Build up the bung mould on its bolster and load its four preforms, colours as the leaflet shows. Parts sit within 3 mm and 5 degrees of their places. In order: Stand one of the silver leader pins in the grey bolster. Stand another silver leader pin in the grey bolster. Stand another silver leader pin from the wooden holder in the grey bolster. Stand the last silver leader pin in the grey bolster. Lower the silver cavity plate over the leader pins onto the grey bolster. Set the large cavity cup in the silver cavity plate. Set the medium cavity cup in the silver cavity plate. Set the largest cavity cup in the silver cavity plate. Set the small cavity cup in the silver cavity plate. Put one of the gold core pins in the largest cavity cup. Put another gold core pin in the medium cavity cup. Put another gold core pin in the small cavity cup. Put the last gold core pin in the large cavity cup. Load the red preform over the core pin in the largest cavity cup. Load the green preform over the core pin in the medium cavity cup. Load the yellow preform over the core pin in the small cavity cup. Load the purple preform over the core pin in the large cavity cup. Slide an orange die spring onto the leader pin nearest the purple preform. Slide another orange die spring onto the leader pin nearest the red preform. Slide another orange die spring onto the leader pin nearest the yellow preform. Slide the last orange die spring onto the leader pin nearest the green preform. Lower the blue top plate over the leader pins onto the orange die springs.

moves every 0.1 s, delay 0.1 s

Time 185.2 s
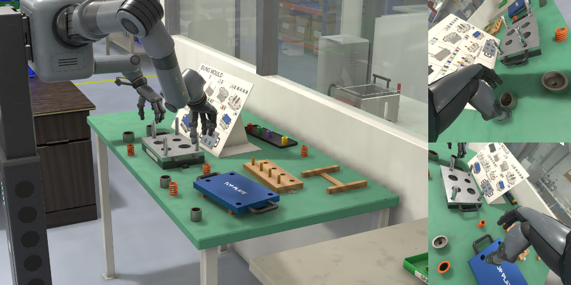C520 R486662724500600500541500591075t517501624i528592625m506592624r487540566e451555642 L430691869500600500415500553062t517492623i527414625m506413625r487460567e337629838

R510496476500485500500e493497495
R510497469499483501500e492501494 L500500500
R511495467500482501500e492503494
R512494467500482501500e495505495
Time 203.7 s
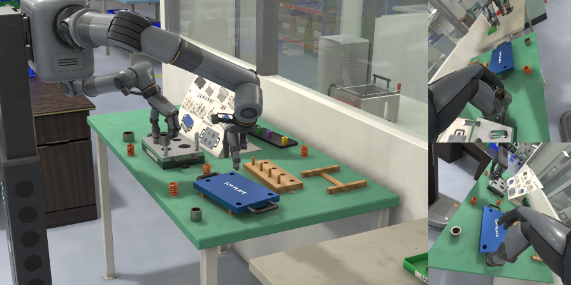C520 R510661667500600500483500599075t517501624i528592625m506592624r487540566e445566635 L454670755500600500415500553029t517477623i526431625m506431624r487458557e365641821

L497488553
L497491553500500500500
L497504549
L497518542
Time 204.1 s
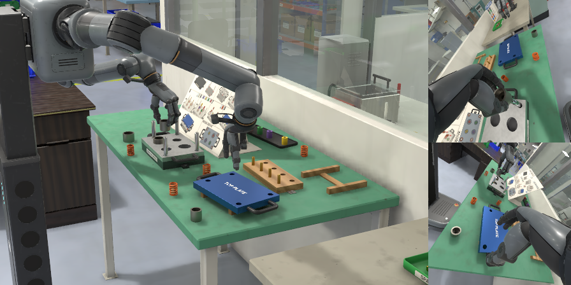C520 R510661667500600500483500599075t517501624i528592625m506592624r487540566e445566635 L453665778500600500415500552029t517477623i526431625m506431624r487458557e357635835

L498531527
L499538512
L499538503
L500530500
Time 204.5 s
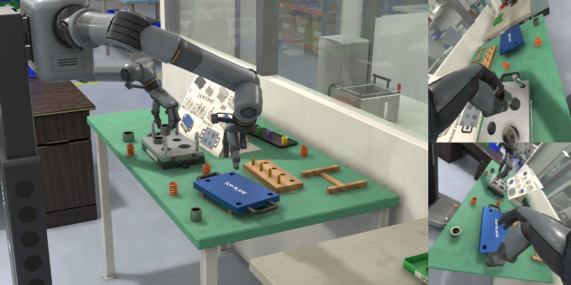C520 R510661667500600500483500599075t517501624i528592625m506592624r487540566e445566635 L452677791500600500415500553029t517477623i526431625m506431624r487458557e350632838

L500519499
L499510499
hold
hold
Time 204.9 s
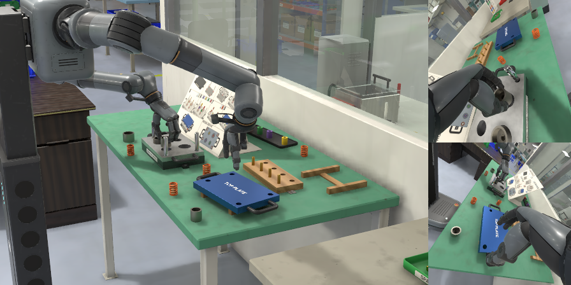C520 R510661667500600500483500599075t517501624i528592625m506592624r487540566e445566635 L452687790500600500415500553029t517477623i526431625m506431624r487458557e349633836

hold
hold
hold
L501501501
L501503501
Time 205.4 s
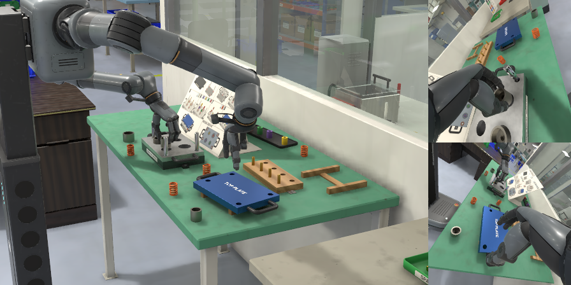C520 R510661667500600500483500599075t517501624i528592625m506592624r487540566e445566635 L452687790500600500415500553029t517477623i526431625m506431624r487458557e349634836

L501504500
L500504499
L500504500
L499505500
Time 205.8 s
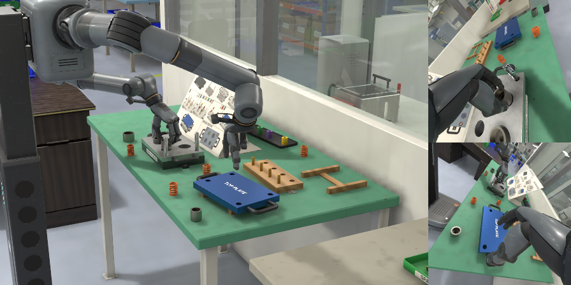C520 R510661667500600500483500599075t517501624i528592625m506592624r487540566e445566635 L452689791500600500415500553029t517477623i526431625m506431624r487458557e350634836

L499505500
L500504500
L500504500
L500504500
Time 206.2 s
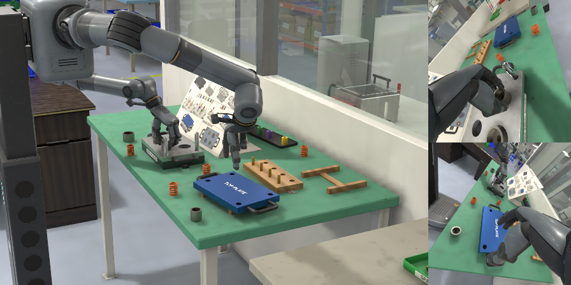C520 R510661667500600500483500599075t517501624i528592625m506592624r487540566e445566635 L452691791500600500415500553029t517477623i526431625m506431624r487458557e350634835

L500504500
L500504500
hold
hold
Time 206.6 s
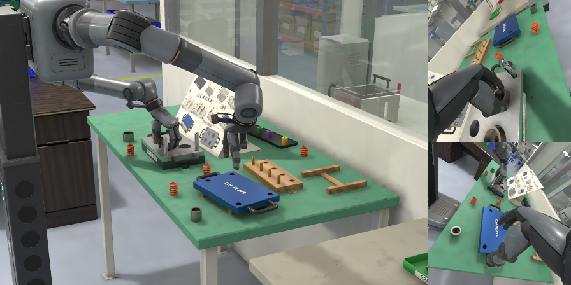C520 R510661667500600500483500599075t517501624i528592625m506592624r487540566e445566635 L453693791500600500415500553029t517477623i526431625m506431624r487458557e350634835

hold
Lt501487497i499507498m500507498
L500499500t500499500i500501500m500501500
Lt500501500i500499500m500499500
L500499500t500501500i500498500m500498500
Lt500501500i500498500m500498500
Lt500502500i500497500m500497500
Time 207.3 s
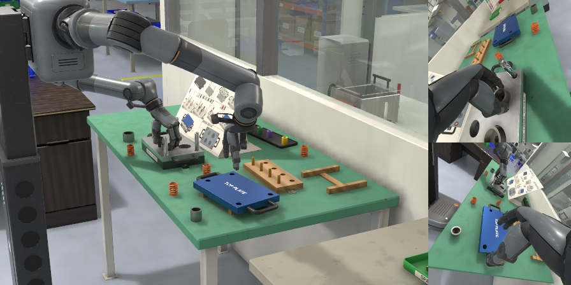C520 R510661667500600500483500599075t517501624i528592625m506592624r487540566e445566635 L453693791500600500415500553034t517480623i526429625m506429625r487458557e350635835

Lt500508500i501492500m500492500r500501504
Lt500508500i501491500m500491500r500501505
Lr500501505
Lt500502500r500501505
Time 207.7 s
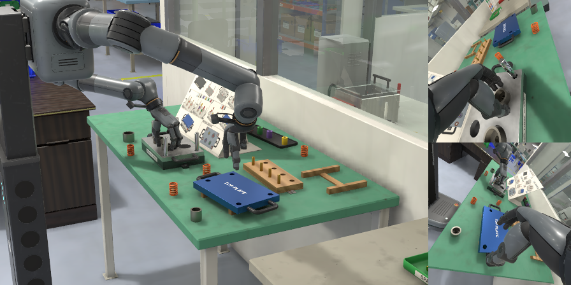C520 R510661667500600500483500599075t517501624i528592625m506592624r487540566e445566635 L453693791500600500415500553049t516487624i526421625m506421625r487459561e350634835

Lt500499500i500501500m500501500r500501504
L499495500t500504500i500496500m500495500r500500503
L499489500t500508500i501492500m500492500r500500502
L498478502
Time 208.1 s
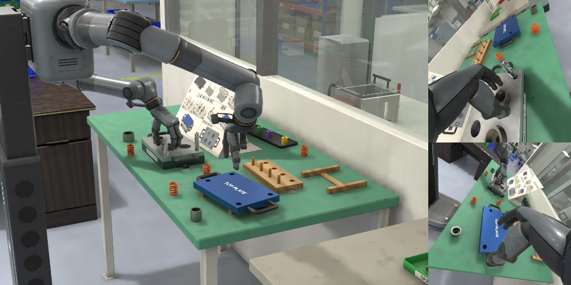C520 R510661667500600500483500599075t517501624i528592625m506592624r487540566e445566635 L452691790500600500415500553055t516489624i527418625m506417625r487460566e350634835

L496467506
L489466516499501500500
L480473527499503501500
L473482536500505501500
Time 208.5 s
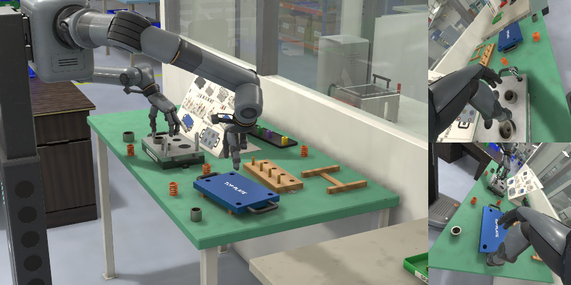C520 R510661667500600500483500599075t517501624i528592625m506592624r487540566e445566635 L449679795500600500416500554067t516495624i527412625m506412625r487460567e347631840

L470488540500506500500
L469491541500505500500e468461522
L469492541500505501500e470459519
L469492541500505501500
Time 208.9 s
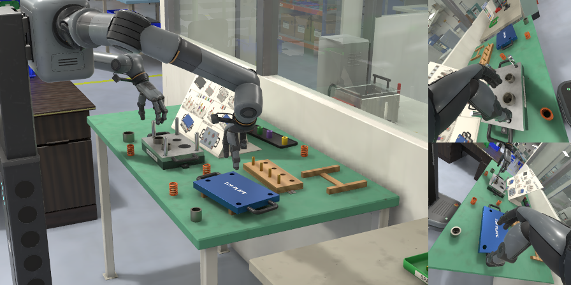C520 R510661667500600500483500599075t517501624i528592625m506592624r487540566e445566635 L436673812500600500420500560067t516495624i527412625m506412625r487460567e335615851

L469492542500505500500
L469493542500505500500
L469493542500505501500e483453507
L469498540500505501500
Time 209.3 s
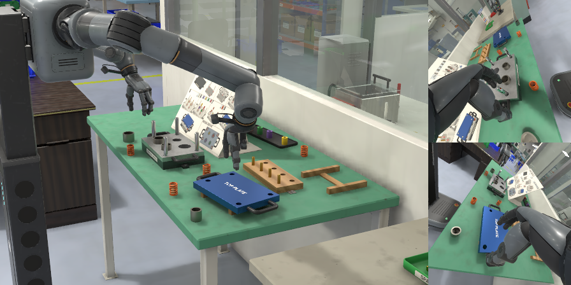C520 R510661667500600500483500599075t517501624i528592625m506592624r487540566e445566635 L422670830500600500425500567067t516495624i527412625m506412625r487460567e324594857

L471506537500506501500
L476518531500505501500
L483530522
L489538512500501500500
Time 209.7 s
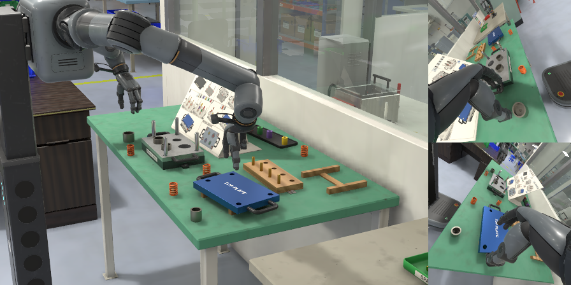C520 R510661667500600500483500599075t517501624i528592625m506592624r487540566e445566635 L411674844500600500430500572067t516495624i527412625m506412625r487460567e319584857

L495540505500501500500
L499534501
L500522499
L500511498
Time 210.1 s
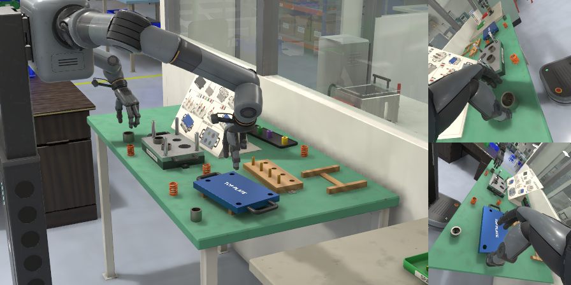C520 R510661667500600500483500599075t517501624i528592625m506592624r487540566e445566635 L409690846500600499431500573067t516495624i527412625m506412625r487460567e320596855

hold
L500500500
hold
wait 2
L501503500t500496500i500503500m500503500
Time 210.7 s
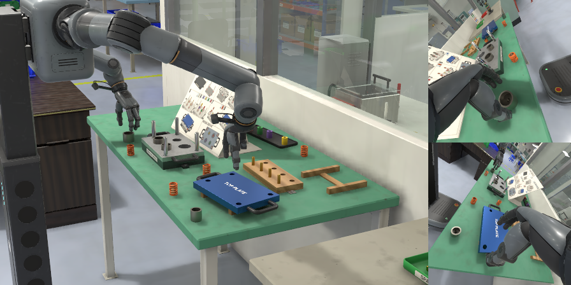C520 R510661667500600500483500599075t517501624i528592625m506592624r487540566e445566635 L409691846500600500431500572067t516495624i527412625m506412625r487460567e320598854

L501508499t500494500i500505500m500505500
L501515499m500505500
L501520500t500495500i500505500m500505500
L501517500t500496500i500505500m500505500
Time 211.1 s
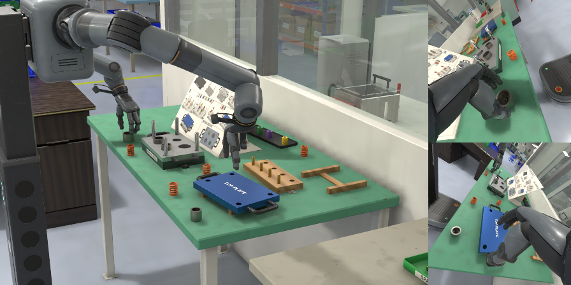C520 R510661667500600500483500599075t517501624i528592625m506592624r487540566e445566635 L410696846500600500431500572057t516490624i527416625m506417625r487460567e321601853

L500510500t500496500i500505500m500505500
L499504500501501500500t500496500i500505500m500505500
Lt500496500i500505500m500505500
Lt500496500i500505500m500505500
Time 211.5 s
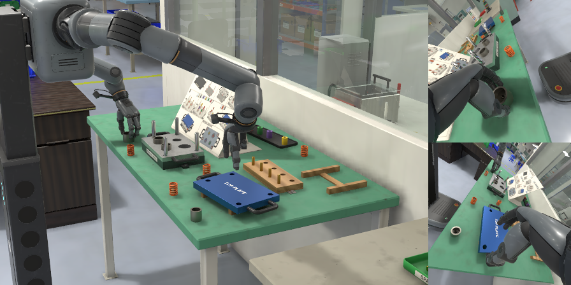C520 R510661667500600500483500599075t517501624i528592625m506592624r487540566e445566635 L410700846500600500432500573046t517485624i526422625m506423625r487460567e322604852

L500500500t500496500i500505500m500501500
Lt500496500i500505500
Li500502500m500503499
Lt501487498i500506499m500508498r500499498
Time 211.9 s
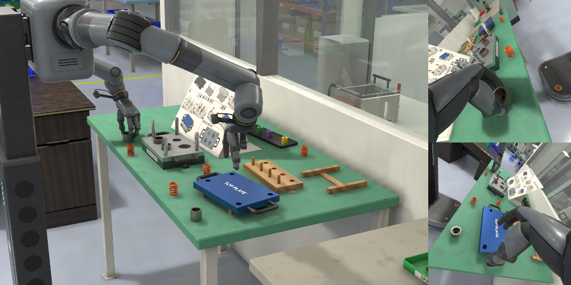C520 R510661667500600500483500599075t517501624i528592625m506592624r487540566e445566635 L410700846500600500432499573041t516483624i526427625m506424625r487460567e323604852

Lt502481496i499509498m500510497r500500497
Lr500500497
Lt502481496i499510498m500511497r500500497
Lr500500497
Lr500500497
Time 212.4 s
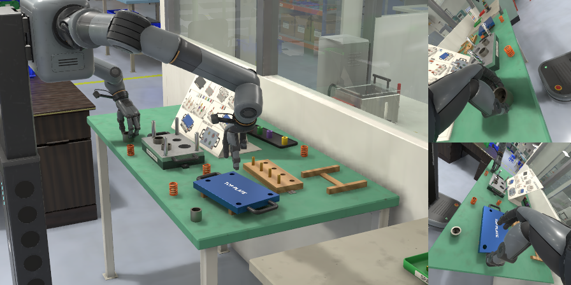C520 R510661667500600500483500599075t517501624i528592625m506592624r487540566e445566635 L410700846500600500432499573038t517481623i526427625m506426624r487460563e323604852

L500499500i499510498r500500497
L500492500
L500483500t502480496i499511498r500499497
L500470501t502477495i499512498m500512497
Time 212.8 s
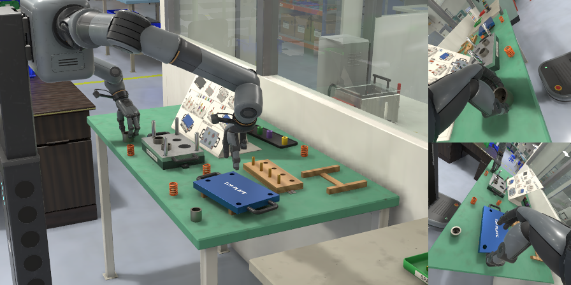C520 R510661667500600500483500599075t517501624i528592625m506592624r487540566e445566635 L410699846499600500432500573038t517481623i526427625m506426624r487460559e322604853

L500459500t502475494i499513497
L503453498t502473493m500513496r500499499
L506454496499499500500t503473493i499513497e497467508
L513457490499496500500r500499499e502470508
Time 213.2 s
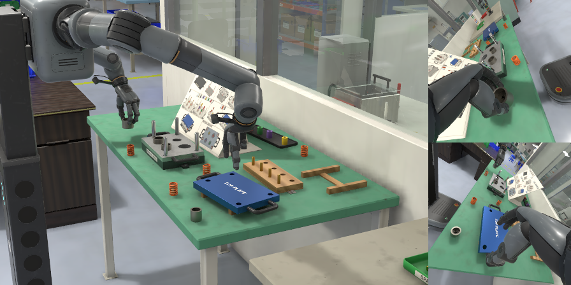C520 R510661667500600500483500599075t517501624i528592625m506592624r487540566e445566635 L410683846500600501432499573037t516481624i526428625m506427625r487458557e319592855

L521462483500493500500
L531473475500489500500
L537483469500485500500
L541490465499483500500e515537499
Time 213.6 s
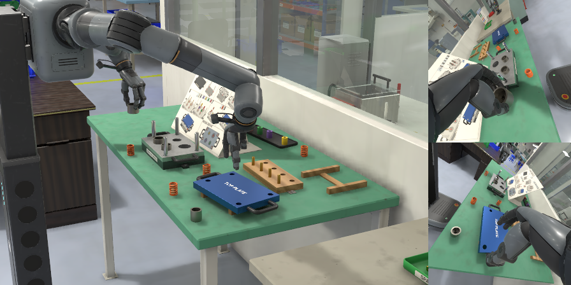C520 R510661667500600500483500599075t517501624i528592625m506592624r487540566e445566635 L419668839499600500425499566037t516481624i526428625m506427625r486458556e321584859

L543493464499484499500e519554492
L543495463500484499500
L543495463500484499500
L544495463500484499500
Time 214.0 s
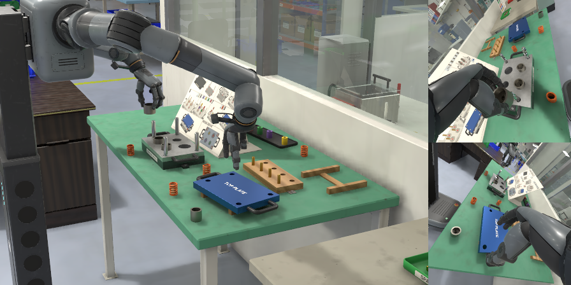C520 R510661667500600500483500599075t517501624i528592625m506592624r487540566e445566635 L437665824499600500411499545037t516481624i526428625m506427625r486458556e330604856

L544495463500484500500
L542497464500484500500
L540501465500484499500
L534511470501485499500
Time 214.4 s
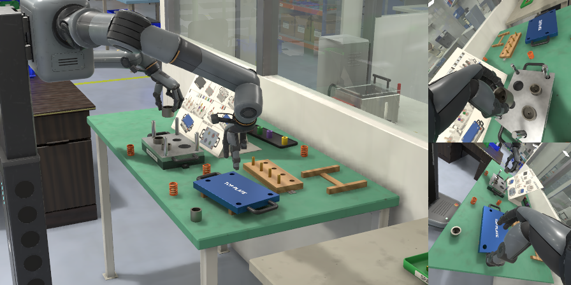C520 R510661667500600500483500599075t517501624i528592625m506592624r487540566e445566635 L455663809499600500403500522037t516481624i526428625m506426625r486457556e348624847

L527522475501488500500
L517534484500493500500
L509540492500496499500
L503539497
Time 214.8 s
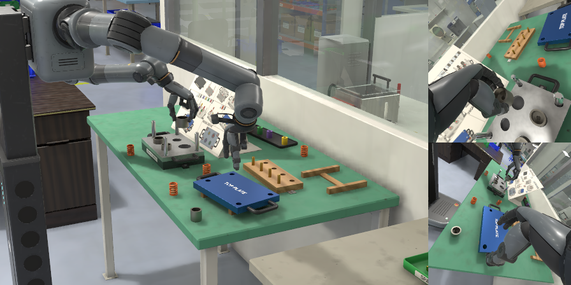C520 R510661667500600500483500599075t517501624i528592625m506592624r487540566e445566635 L468672798500600500400500505037t516481624i526428625m506426625r486457556e361634835

L499532500
L498520501500500500500
L498510501
L499504500
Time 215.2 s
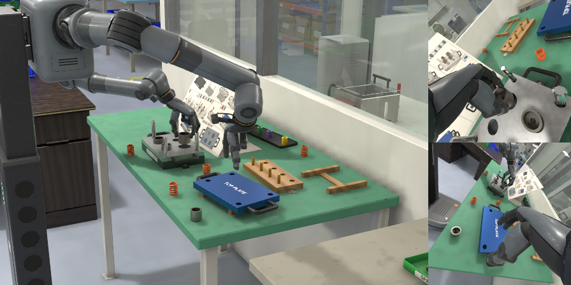C520 R510661667500600500483500599075t517501624i528592625m506592624r487540566e445566635 L469685798500600500400500503037t516481624i526428625m506426625r486457556e360637831

hold
hold
hold
L500500500
L500502499
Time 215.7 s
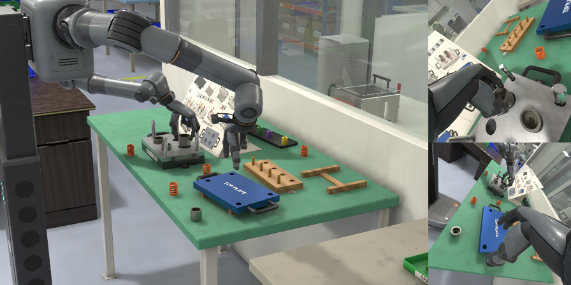C520 R510661667500600500483500599075t517501624i528592625m506592624r487540566e445566635 L469686798500600500400500503037t516481624i526428625m506426625r486457556e360637830

L499503499501500499500
L499503499
L500504500
L500504500
